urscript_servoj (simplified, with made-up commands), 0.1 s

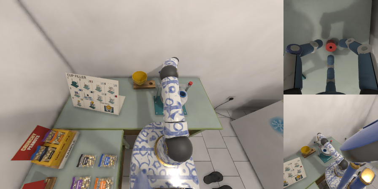R joints -6 67 -33 59 35 62 19, 660 -98 29, 0 2 -100, 69 -72 -1, 41, tips 0 -29 146, 25 14 147, -24 14 146. Torso joints 589. Base. Camera 12 152 757, 57 0 -82, 1 -100 0
servoj([-0.0977, 1.1739, -0.5715, 1.0360, 0.6165, 1.0889, 0.3395])
rq_move(181)
set_thumb([0.000, -0.029, 0.146])
set_index([0.025, 0.014, 0.147])
set_middle([-0.024, 0.014, 0.146])
set_torso([0.589])
set_base([0.000, 0.000, 0.0000])

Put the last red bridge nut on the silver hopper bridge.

servoj([-0.0948, 1.1926, -0.5633, 1.0355, 0.6212, 1.0672, 0.3377])
set_base([0.000, 0.000, 0.0001])
